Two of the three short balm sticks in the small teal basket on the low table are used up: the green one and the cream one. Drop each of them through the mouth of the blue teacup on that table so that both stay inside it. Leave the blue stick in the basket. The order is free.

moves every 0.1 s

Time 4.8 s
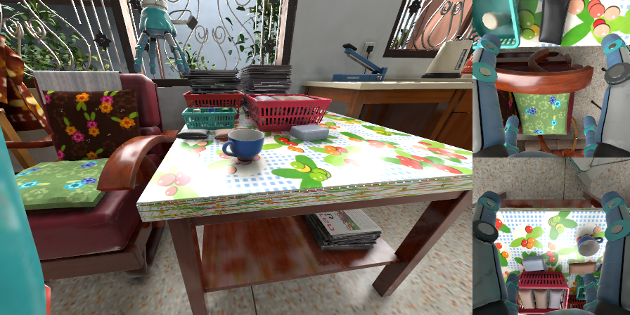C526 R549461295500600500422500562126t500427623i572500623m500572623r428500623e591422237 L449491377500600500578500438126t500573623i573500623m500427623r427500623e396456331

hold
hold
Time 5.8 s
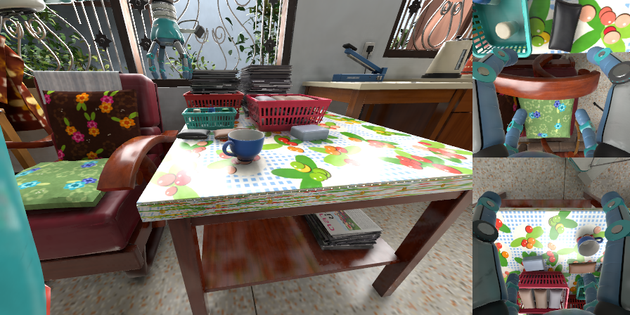C526 R549461295500600500422500562126t500427623i572500623m500572623r428500623e591422237 L452495385500600499578499438095t500556624i552500624m500448624r448500624e402463337

L510510521501500501500t500494500i489500500m500511500r511500500
L510512522t500492500i489500500m500511500r511500500
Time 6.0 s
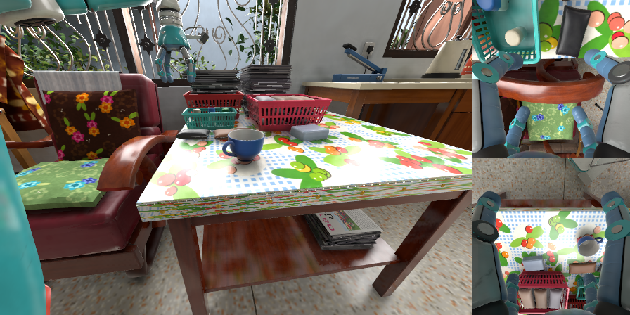C526 R549461295500600500422500562126t500427623i572500623m500572623r428500623e591422237 L455497390500600500578500438086t500553624i546500624m500454624r454500624e407466340

L509513521t500491500i495500500m500505500r505500500
L509513520t500491500i496500500m500504500r504500500
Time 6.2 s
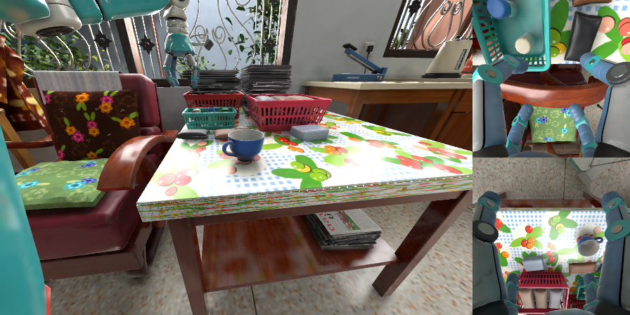C526 R549461295500600500422500562126t500427623i572500623m500572623r428500623e591422237 L457501395500600500578500438075t500547624i541500624m500459624r459500624e412468342

L508513518t500492500
L507513516t500498500i492500499m500508499r508500499
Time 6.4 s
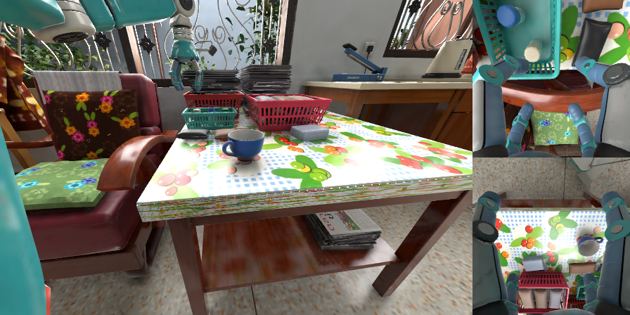C526 R549461295500600500422500562126t500427623i572500623m500572623r428500623e591422237 L459504399500600500578500438069t500542624i540500624m500460624r460500624e416470344

L506512514t500489497i479500494m500521494r521500494
L506510511t500498500i501500500m500499500r499500500
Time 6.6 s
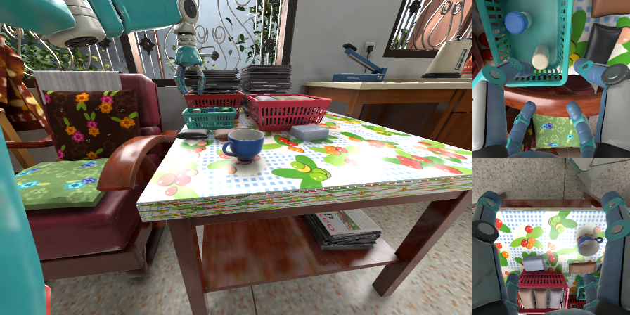C526 R549461295500600500422500562126t500427623i572500623m500572623r428500623e591422237 L460507403500600500578500438058t500539623i532500622m500468622r468500622e420472345

L504509509
L503507507t500503501i511500502m500489502r489500502
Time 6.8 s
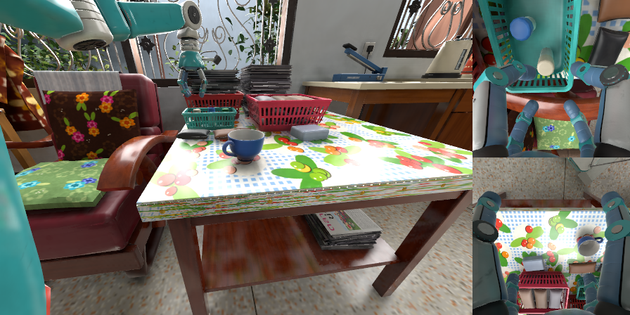C526 R549461295500600500422500562126t500427623i572500623m500572623r428500623e591422237 L462509405500600500578500438058t500538623i534500623m500466623r466500623e422473346

L502506506
L502504504
